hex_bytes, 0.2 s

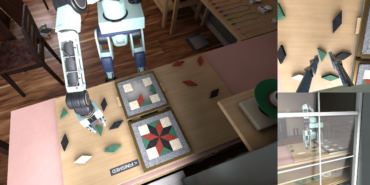R -238 807 289, 1 100 0, 81 -1 59, 44. Base. Camera 870, -4 86 51, 100 4 0

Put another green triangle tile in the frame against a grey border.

80B7E383D80A80B7FFADB800800800
